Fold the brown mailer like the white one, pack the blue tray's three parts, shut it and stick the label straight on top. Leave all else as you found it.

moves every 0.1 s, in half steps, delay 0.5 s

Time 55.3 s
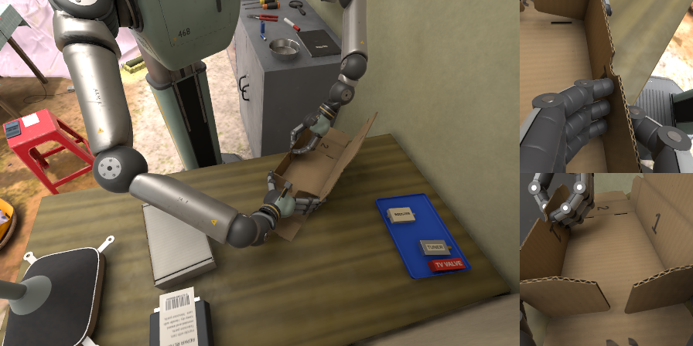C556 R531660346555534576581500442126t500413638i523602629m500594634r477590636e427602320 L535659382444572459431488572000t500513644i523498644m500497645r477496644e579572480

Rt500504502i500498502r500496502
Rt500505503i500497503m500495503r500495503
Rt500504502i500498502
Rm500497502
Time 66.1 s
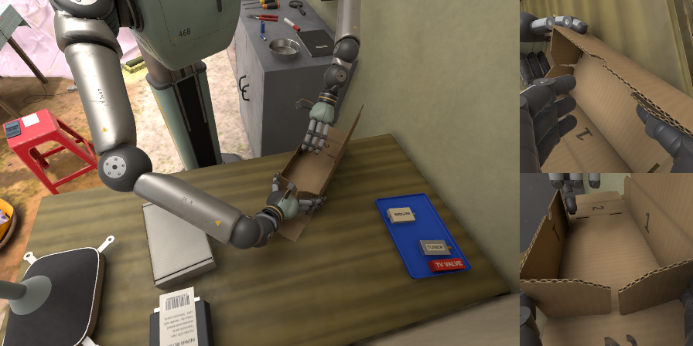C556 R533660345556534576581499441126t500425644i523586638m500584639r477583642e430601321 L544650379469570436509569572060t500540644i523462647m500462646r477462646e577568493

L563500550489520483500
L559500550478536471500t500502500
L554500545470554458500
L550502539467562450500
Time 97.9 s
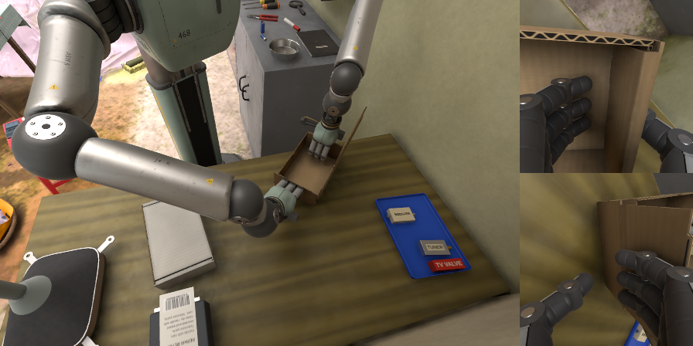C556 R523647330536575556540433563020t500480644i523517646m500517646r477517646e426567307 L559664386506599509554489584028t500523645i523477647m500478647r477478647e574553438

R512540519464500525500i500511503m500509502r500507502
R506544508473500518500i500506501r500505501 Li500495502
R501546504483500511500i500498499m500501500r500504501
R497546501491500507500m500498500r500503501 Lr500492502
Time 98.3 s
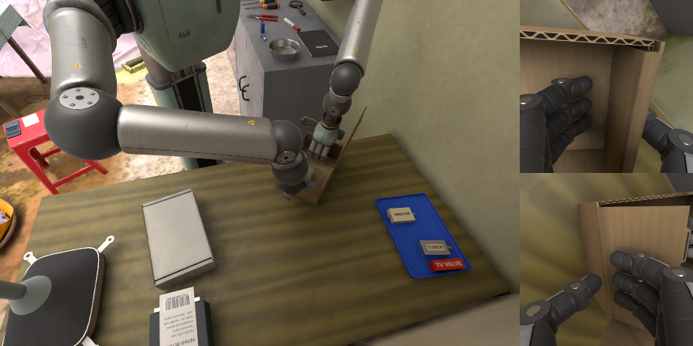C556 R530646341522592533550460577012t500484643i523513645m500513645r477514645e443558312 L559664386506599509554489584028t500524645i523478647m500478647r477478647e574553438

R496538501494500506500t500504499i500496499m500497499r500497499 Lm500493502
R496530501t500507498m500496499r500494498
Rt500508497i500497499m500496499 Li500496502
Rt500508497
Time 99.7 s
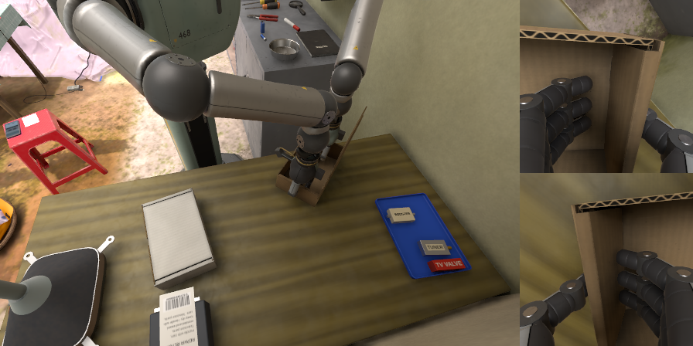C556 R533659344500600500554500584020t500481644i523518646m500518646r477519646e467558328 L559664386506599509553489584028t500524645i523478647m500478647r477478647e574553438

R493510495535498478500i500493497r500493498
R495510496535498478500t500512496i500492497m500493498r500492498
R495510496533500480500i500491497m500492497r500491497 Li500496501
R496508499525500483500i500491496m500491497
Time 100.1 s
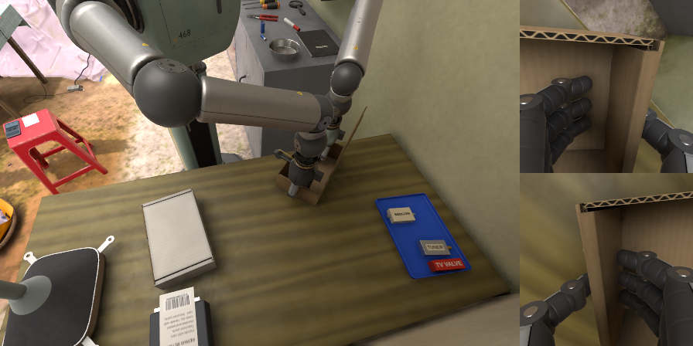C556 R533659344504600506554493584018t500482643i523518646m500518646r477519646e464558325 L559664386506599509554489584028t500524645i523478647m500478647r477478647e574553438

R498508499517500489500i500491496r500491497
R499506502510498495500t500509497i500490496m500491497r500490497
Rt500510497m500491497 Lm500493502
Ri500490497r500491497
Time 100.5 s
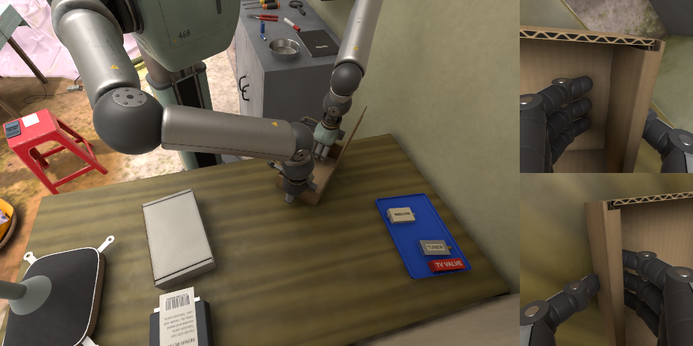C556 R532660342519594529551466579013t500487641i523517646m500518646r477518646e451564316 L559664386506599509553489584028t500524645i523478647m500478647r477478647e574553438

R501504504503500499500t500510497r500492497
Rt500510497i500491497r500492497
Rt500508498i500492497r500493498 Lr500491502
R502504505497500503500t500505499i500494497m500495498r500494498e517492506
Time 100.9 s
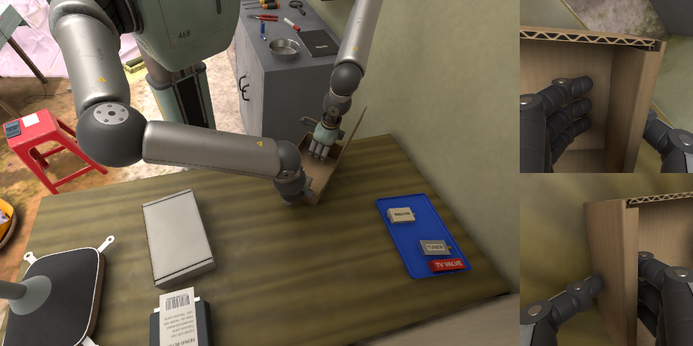C556 R531660342524590537548455575007t500490640i523514645m500514645r477514645e444568313 L559664386506599509553489584028t500524645i523478646m500478647r477478646e574553438

R502506507491500507500t500503500i500494498m500496499r500495498 Li500496502
R504506508481498517500t500502501i500495498m500497499r500496498
R504508508472498524500t500501501i500496498
R505512510464498530500t500500501r500497499
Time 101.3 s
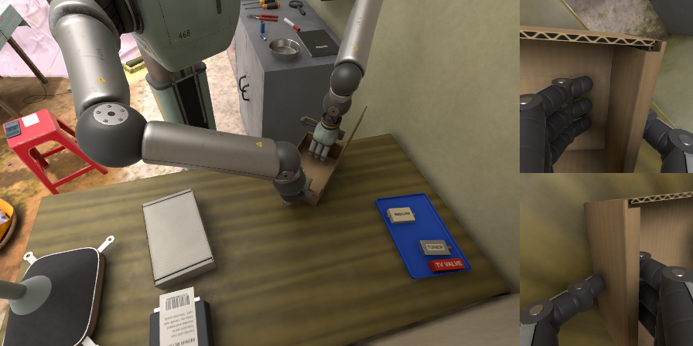C556 R531660342524589538548455575005t500491640i523512645m500513645r477513645e444568313 L559664386506599509553489584028t500524645i523478646m500478646r477478646e574553438

R505514510461498533500i500497499m500498500r500498500
R504516508462498531500t500500501m500499500r500499500
R504520506467500527500i500498500
R501520504474500519500t500503500r500499500e563502569
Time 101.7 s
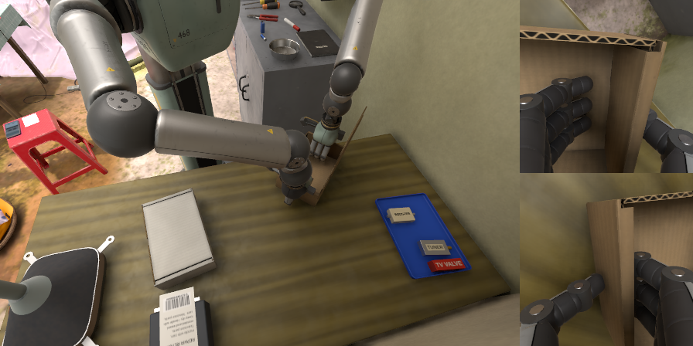C556 R532660342516595528551468580005t500490641i523512645m500513645r477513645e449564315 L559664386506599509553489584028t500524645i523478646m500478646r477478646e574553438

R499518504483500513500t500504499m500499500e547500555 Lm500493502
R497514501488500509500t500505499e530500540
R497514501494500506500r500499500e519502530
Rm500499500e510504514
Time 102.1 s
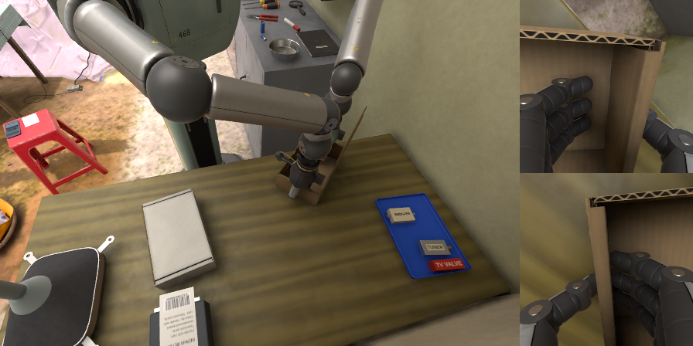C556 R532662343495600500554503584007t500488642i523511644m500512645r477512645e468559328 L559664386506599509553489584028t500524645i523478647m500478646r477478646e574553438

Rr500499500
hold
Ri500500501m500498500
Rt500504499m500499500 Lt500499500i500499501m500497501r500496502
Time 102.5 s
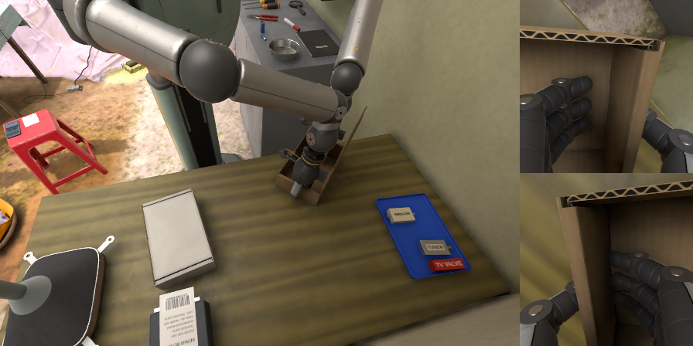C556 R532664343486598487553518583007t500487643i523511644m500512645r477512645e478558340 L559664386505599509553489584029t500524645i523478647m500478646r477478646e574553438

R496508499506500496500t500502500i500499500 L499508504499500502500t500496500i500505500m500504500r500503500
R496506499510500491500t500499500i500500499m500501500r500501500 L501498504494500506500r500504500e509494522
R496502499513500488500 L504486506491500507500t500501500i500505500m500505500r500505500
R494498500515500486500t500499500i500502500m500502500r500502500 L504478506489500507500t500501500i500505500m500505500r500505500
R492496499512500489500t500499500m500502500r500502500 L502480505492500506500t500502500i500505500m500505500r500505500
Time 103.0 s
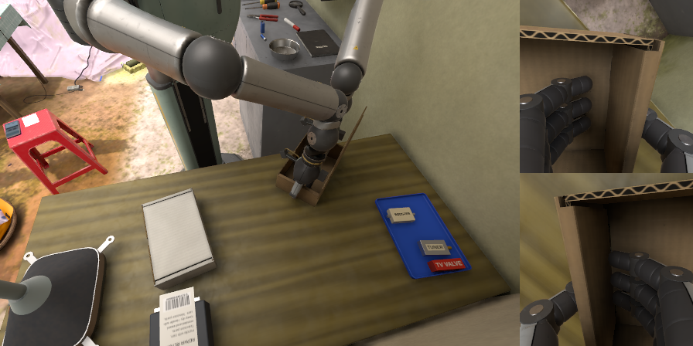C556 R532664343486598486553519583007t500487643i523511645m500511645r477512645e479558342 L559664386505599509553489584029t500524645i523478647m500478646r477478646e574553438

R494496500506500494500t500497500i500504500m500503500r500503500 L501486503493500502500i500505500m500505500r500505500
R497496501503500497500t500492500i500508501m500507500r500507501 Li500505500m500505500r500505500
R498492499503500499500t500492501i500508502m500508501r500507502 Li500505500m500505500r500505500
R494472500503500497500i500507502m500507501r500506501 Li500506500m500505500r500505500
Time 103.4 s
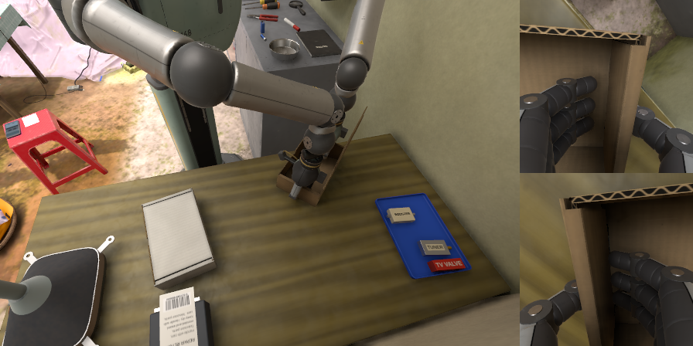C556 R533664343492599493553510584009t500486644i523511644m500512645r477512645e475557336 L560662387501600504553496584023t500522645i523482647m500482647r477482646e576552443

R491450501506500496500t500496501m500504501r500504501 Li500506500m500505500r500505500
R489428502506500494500 Li500505500m500505500r500505500
R483420505507502492500 L496498501i500501500m500502500r500502500
R468424508506510494500i500501500r500501500 L491498490500504500500t500493498i500503498m500503498r500503498
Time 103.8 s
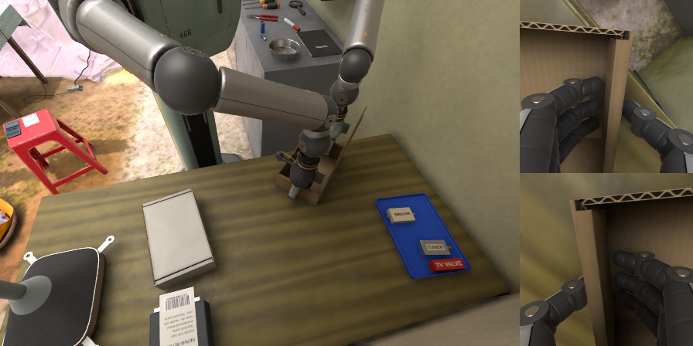C556 R532663343497600498554504584021t500480644i523518645m500518645r477518645e470556331 L560660387500600500554500584017t500523645i523489647m500488647r477488647e577550449

R447438513506518496500t500499500m500501500 L485498478500508500500t500499500i500502500m500501500r500501500
R425456514506526496500 L473500457500514500500i500501500
R409470512503532497500e420488455 L463500442500518500500t500495498i500504498m500503499r500502499
R403482500503534499500e417480460 L459498435500522500500t500487496i500507497m500506497r500506497
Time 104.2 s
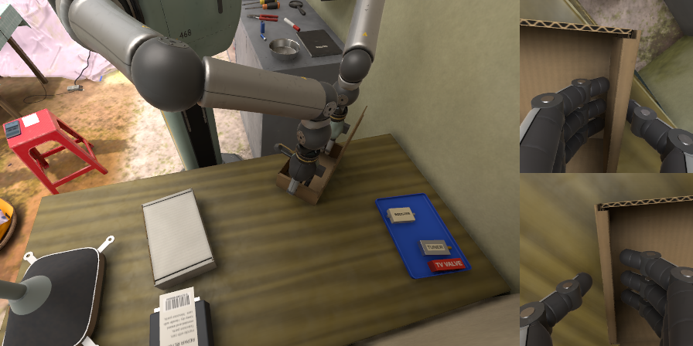C556 R531651343500600501554499584028t500477645i523522646m500522646r477522646e466551326 L560660387500600500554500584013t500523645i523494647m500493647r477493647e577551448

R400486488503534499500e414472468 L460498433500524500500t500484494i500508496m500508496r500508496
R402488478504536499500e405482469 L460498433498522499500t500487495r500507497
R402492470504536499500 L459500435498522499500t500487495i500508497m500508497r500508497
R404494466503534497500 L459498435500522500500e456498432
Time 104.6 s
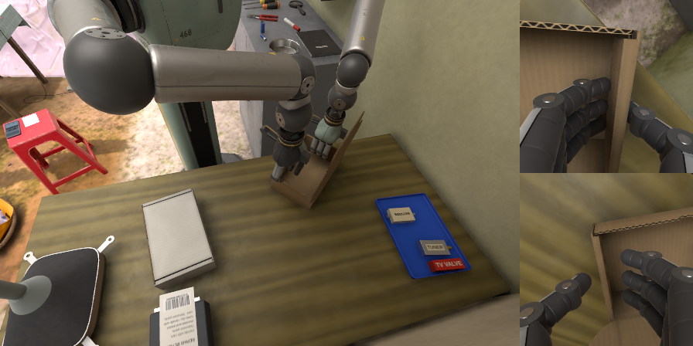C556 R519639346505600505566493575029t500476645i523523646m500523646r477522646e452544317 L556660380499600500560501580010t500522645i523495647m500494647r477494646e576551443

R402494465503536499500 L460498433500524500500
R401492467503536499500 L460498433498524499500t500486495
R405494469503534499500 L461500437498522499500
R407494469503534499500 L466498441498520499500
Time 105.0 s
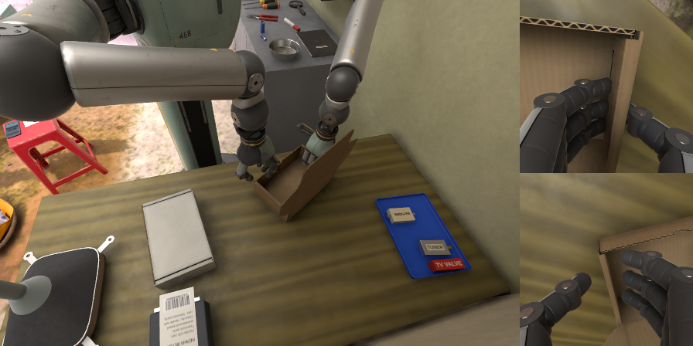C556 R497636342508600505583491555030t500476645i523523646m500523646r477523646e432540309 L548660366499600500573501569005t500519644i523497646m500496645r477496645e569552429

R411492469503534499500 L469498449500518500500
R428494477501526498500 L480498467500512500500
R450496485500518500500 L490498486
R477496494501510503500 L499500497498502499500
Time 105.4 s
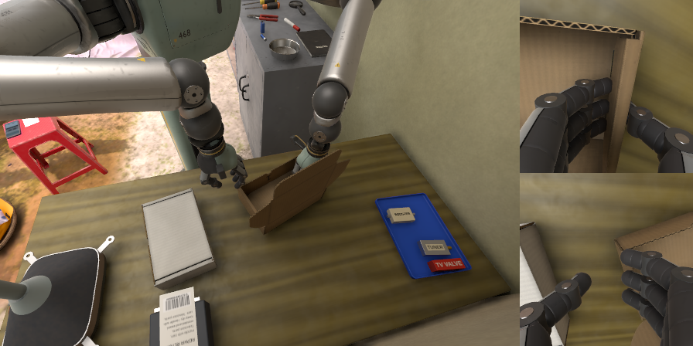C556 R476635334511599505595488530030t500476645i523523646m500523646r477523646e406542305 L539660351499600500584501555005t500519644i523497646m500497646r477496646e560552415

R496496501
R501498503
hold
hold
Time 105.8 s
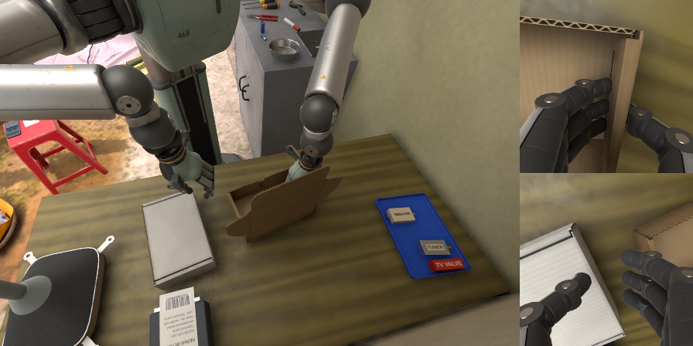C556 R459634327514599504599485509030t500476645i523523646m500523646r477523646e381546308 L533660341499600501589500545005t500519644i523497646m500497646r477496646e550553405

hold
L501498504
L502498507
hold
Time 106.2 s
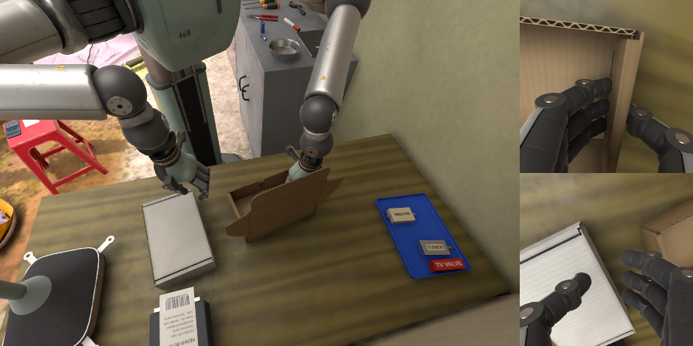C556 R457634327513599504599487506030t500476645i523523646m500523646r477523646e378547310 L534660340499600500590501544005t500519644i523497646m500497646r477496646e549553405

hold
hold
hold
L501498504 B500500499
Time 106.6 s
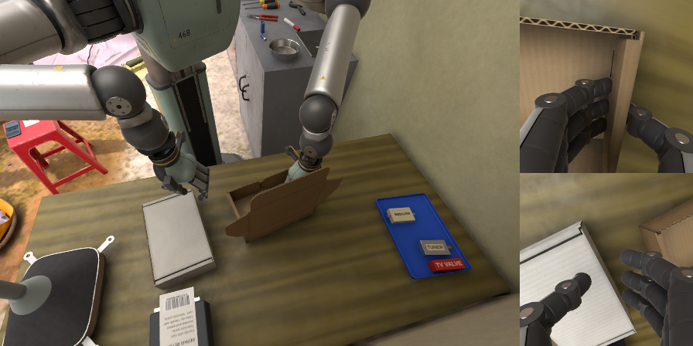C556 R457634327513599504599487506030t500476645i523523646m500523646r477523646e378547310 L533660340499600500590501544005t500519644i523497646m500497646r477496646e550553405

L504498508500498500500 B500500498
L506498508 B500500497
L506498508500498500500 B500500496
L507498509 B500500494
L511498512500498500500 B500500493
L512498515500496500500 B500500492
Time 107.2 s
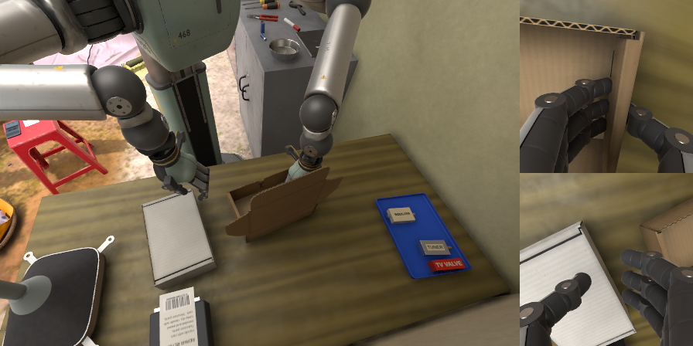C556 R457634327513599504599487506030t500476645i523523646m500523646r477523646e378547310 L533660341499600500590501544005t500519644i523497646m500497646r477496646e550553405

L512498515500496500500 B500500491
L514498515500496500500 B500500490
L515498518500496500500 B500500489
L517498519498496499500 B500500488
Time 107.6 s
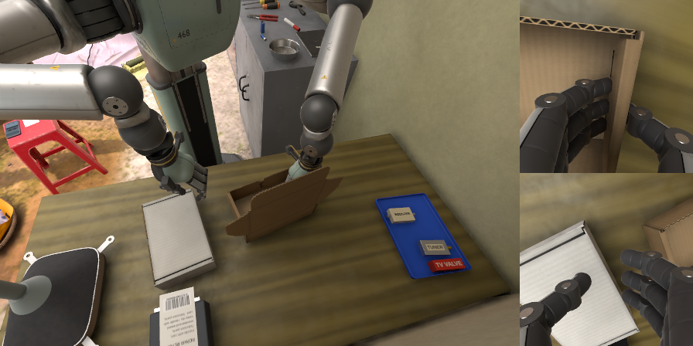C556 R455634326513599504599487504030t500476645i523523646m500523646r477523646e376547310 L533660341499600500590501545005t500519644i523497646m500497646r477496646e551553405

L519498519498494499500e514492514 B500500487
Re504494499 L522498523500494500500 B500500486
L522498523500494500500 B500500485
L523498525500494500500 B500500485
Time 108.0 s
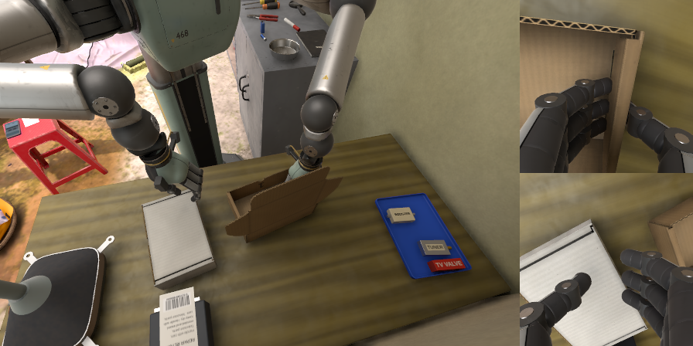C556 R452634326513599503599487502030t500476645i523523646m500523646r477523646e372547312 L534660341499600500589501545005t500519644i523497646m500497646r477496646e552553404

L525500526500494500500 B500500484
L525498526500492500500 B500500482
L524498528500492500500 B500500481
L526498528500492500500 B500500481
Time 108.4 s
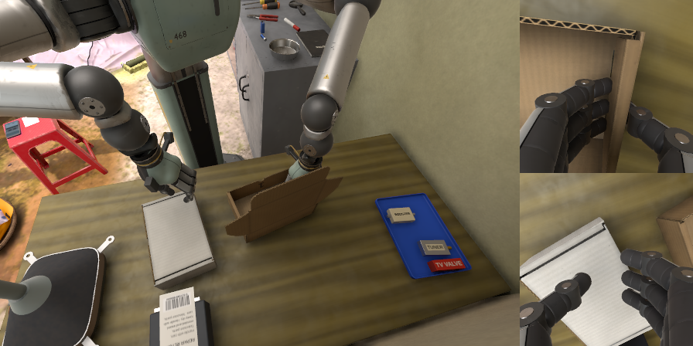C556 R447634325514599503599487497030t500476645i523523646m500523646r477523646e366546316 L534660341499600500589501545005t500519644i523497646m500497646r477496646e555551403

L530498530501492498500 B500500481
L532498530501492498500 B500500480
L531498532500492500500 B500500478
L529498531500492500500 B500500478
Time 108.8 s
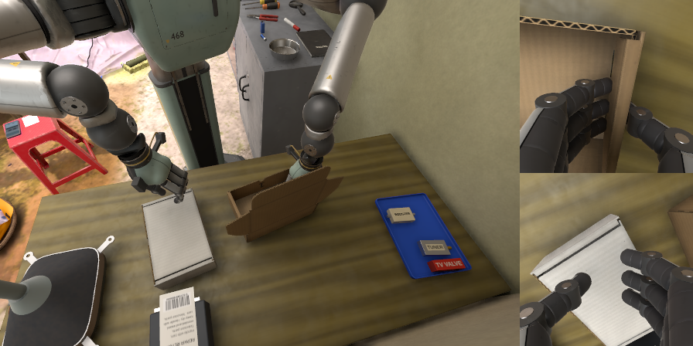C556 R442634325514599502599487493030t500476645i523523646m500523646r477523646e361546319 L534660341499600500589501545005t500519644i523497646m500497646r477496646e557551402

L531498532500490500500 B500500478
L533500533500490500500 B500500478
L532500535500492500500 B500500477
L532498535500492500500e522494527 B500500476
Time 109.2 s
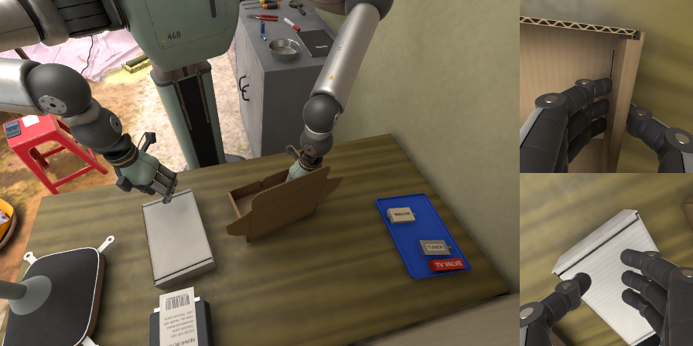C556 R435634325514599501598487487030t500476645i523523646m500523646r477523646e354546324 L534660341500600500589500545005t500519644i523497646m500497646r477496646e560551400

L534498535500490500500e525492530 B500500476
L534498535500490500500 B500500476
L536498536500490500500 B500500476
L536498536500490500500 B500500475
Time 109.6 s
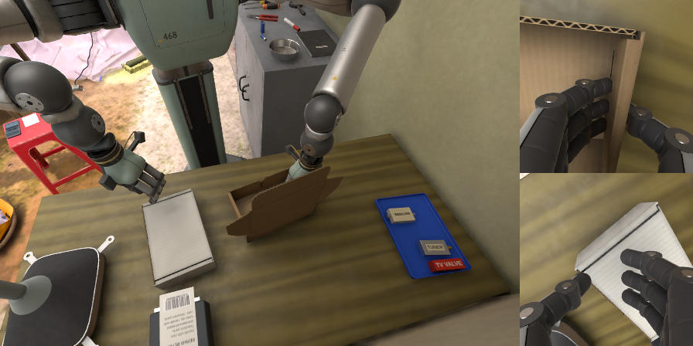C556 R427634326514599500597487480030t500476645i523523646m500523646r477523646e346546330 L534660341499600500589500545005t500519644i523497646m500497646r477496646e563551398

L536498536500490500500 B500500475
L536500536500490500500 B500500475
L536500536500490500500 B500500475
L534498537500490500500 B500500475
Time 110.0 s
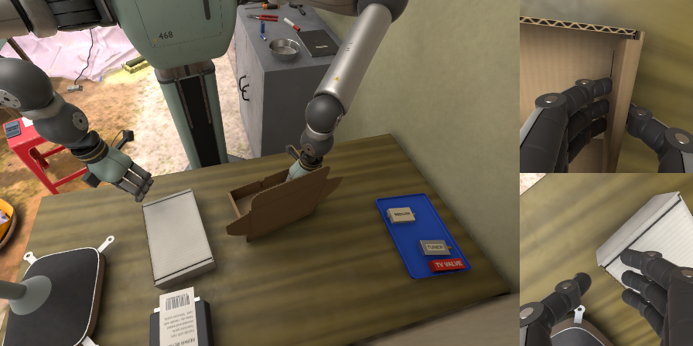C556 R418634327514599499595487473030t500476645i523523646m500523646r477523646e338546336 L534660341499600500589501545005t500519644i523497646m500497646r477496646e566550396

L535498538500490500500 B500500474
L534498535500490500500e522494533 B500500475
L534498535500490500500 B500500475
L533498533501490498500 B500500476
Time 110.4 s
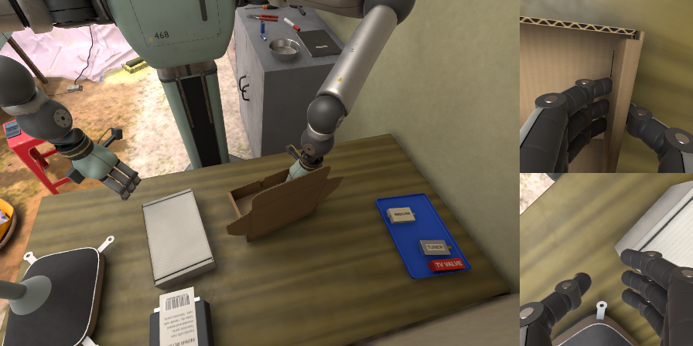C556 R408634329514599498593487465030t500476645i523523646m500523646r477523646e328546347 L534660341499600500589501545005t500519644i523497646m500497646r477496646e570550394

L534498535501490498500 B500500476
L534498535500490500500 B500500476
L533500533500490500500 B500500477
L533500533500492500500 B500500477
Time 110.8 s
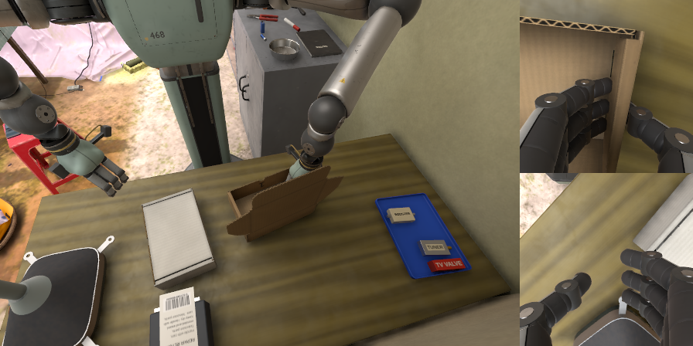C556 R400634332513599497590487459030t500476645i523523646m500523646r477523646e322546353 L534660341499600500589501545005t500519644i523497646m500497646r477496646e571549393

L531498532500492500500 B500500478
L531498532500490500500 B500500478
L530498530500492500500 B500500478
L530498530500492500500 B500500479
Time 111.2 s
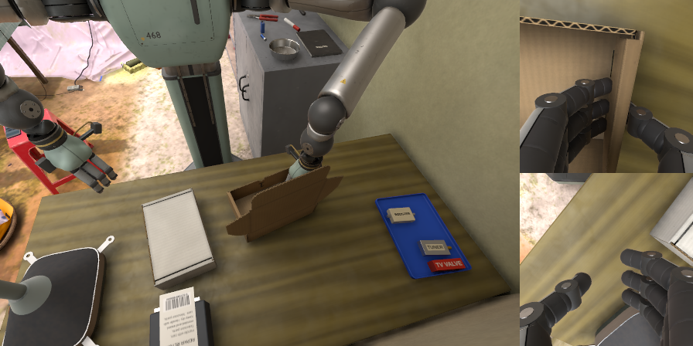C556 R392634335513599496587487453030t500476645i523523646m500523646r477523646e316546362 L534660341499600500589500545005t500519644i523497646m500497646r477496646e573550391

L528498529500492500500e517498531 B500500480
L526500528500492500500e512498526 B500500481
L527498526501492498500 B500500481
L525498526501492498500 B500500482
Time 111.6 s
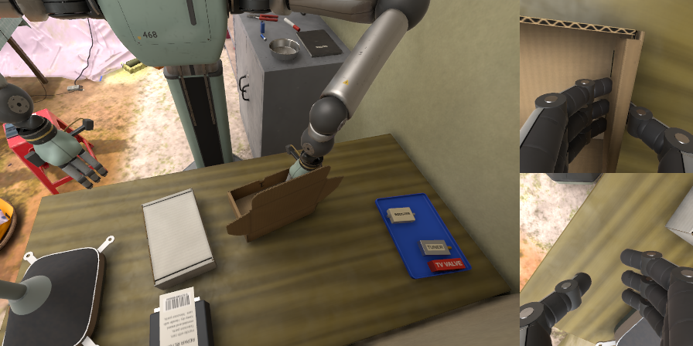C556 R385634338513599495584487447030t500476645i523523646m500523646r477523646e311546371 L534660341499600500589501545005t500519644i523497646m500497646r477496646e575550391

L523498525498494499500 B500500483
L521498524498494499500 B500500484
L522498523500494500500 B500500485
L521500520500494500500 B500500486
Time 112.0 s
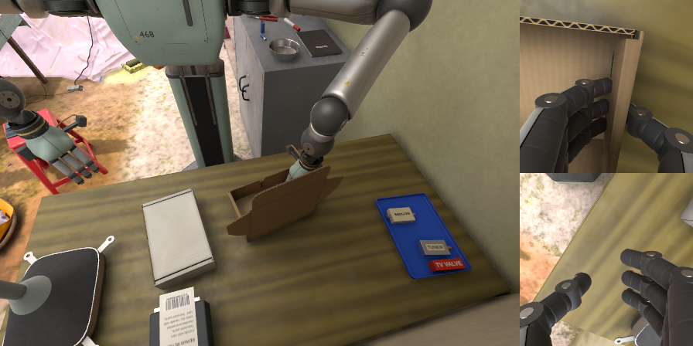C556 R379634342512599495580487442030t500476645i523523646m500523646r477523646e306546379 L534660341499600500589501545005t500519644i523497646m500497646r477496646e575550390

L517500519500494500500 B500500487
L517498519 B500500488
L516498516500496500500 B500500489
L514498515500496500500 B500500489
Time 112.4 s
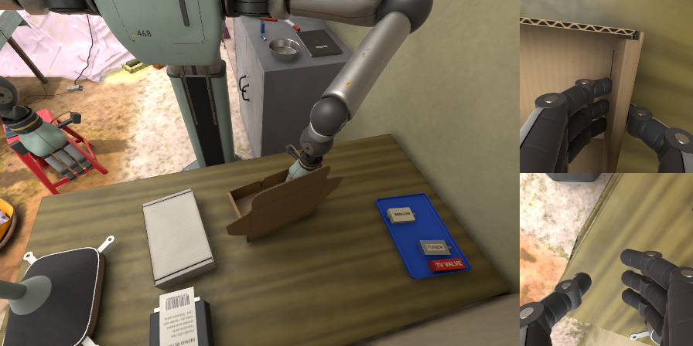C556 R373634345512599494577487437030t500476645i523523646m500523646r477523646e303546386 L534660341500600500589500545005t500519644i523497646m500497646r477496646e576551390

L514498515500496500500 B500500490
L511498512500496500500 B500500492
L509498512 B500500493
L507498509500498500500 B500500494
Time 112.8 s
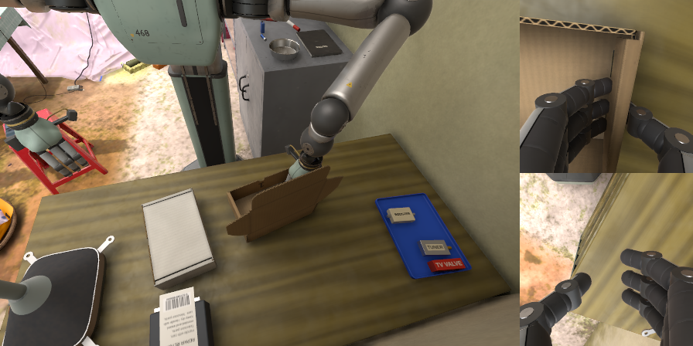C556 R369634348512599493574487434030t500476645i523523646m500523646r477523646e300546392 L534660341499600500589501545005t500519644i523497646m500497646r477496646e577553390

L506498508 B500500495
L504498506 B500500497
L503498503 B500500498
L503498503501498498500
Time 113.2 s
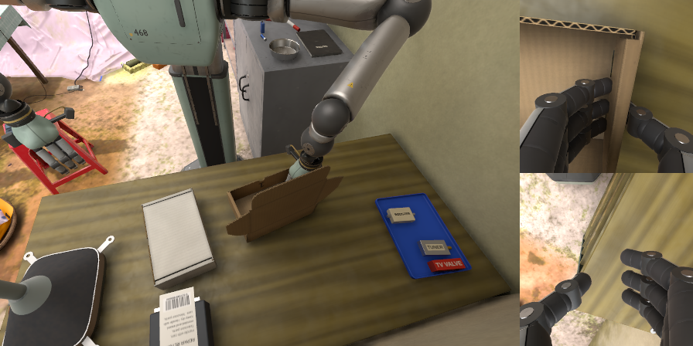C556 R367634350512599493572487432030t500476645i523523646m500523646r477523646e299546395 L534660341499600500589501545005t500519644i523497646m500497646r477496646e577554390

hold
hold
Lt500489496i500506497m500506497r500506497
Lt500496499i500502499m500502499r500502499
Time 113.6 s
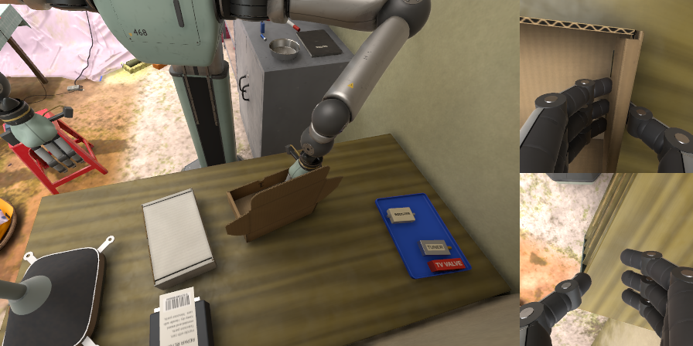C556 R365634351512599493571487431030t500476645i523523646m500523646r477523646e299546397 L534660341499600500590501545005t500519644i523497646m500497646r477496646e577554390

Lt500501500i500499500m500499500r500499500
hold
Lt500501500i500499500m500499500r500499500
Lm500499500
Lt500502500i500497500m500497500r500497500
Lt500507500i500492500m500492500r500492500
Lt500512500i500486500m500485500r500485500
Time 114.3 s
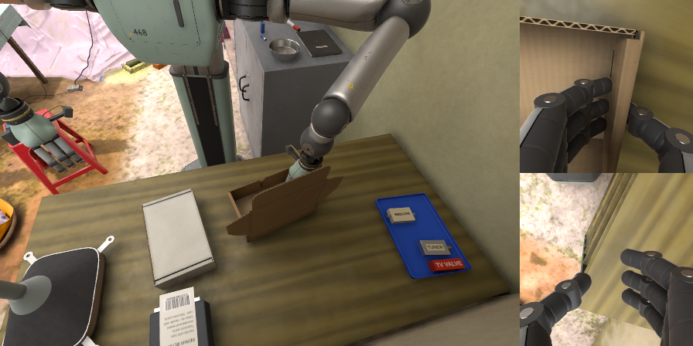C556 R365634351512599493571487431030t500476645i523523646m500523646r477523646e299546398 L534660341500600500589500545007t500520644i523496646m500496646r477495646e577554390

Lt500513500i500482500m500481500r500485500
Lt500513500i500481500m500483500r500483500
Lt500512500i500483500m500485500r500484500
Lt500511500i500487500m500488500r500487500
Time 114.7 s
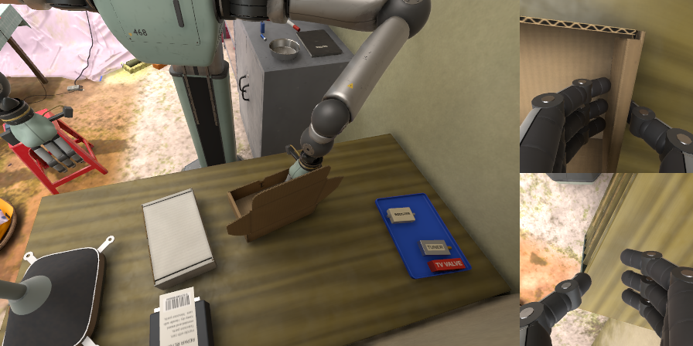C556 R365634351512599493571487431030t500476645i523523646m500523646r477523646e299546398 L534660341500600501589500545011t500522644i523494646m500493646r477493646e577554390

Lt500506500
hold
Lt500499500
hold
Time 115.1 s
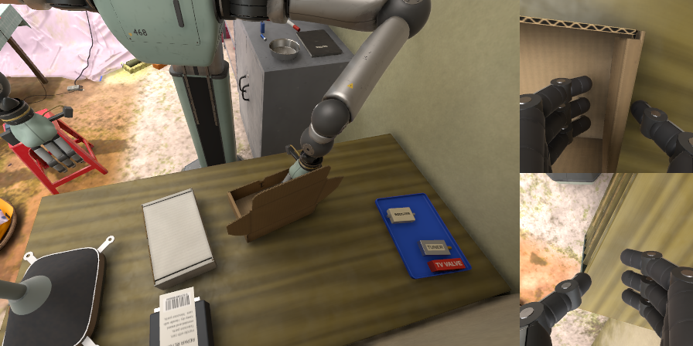C556 R365634351512599493571487431030t500476645i523523646m500523646r477523646e299546398 L534660341500600501589500545044t500536645i523474646m500474646r477475646e577554390

L499492502t500498500
L499480504499502502500t500497500
L500456506496502505500t500497500
L503434510495502509500t500496500
L522430523490494518500
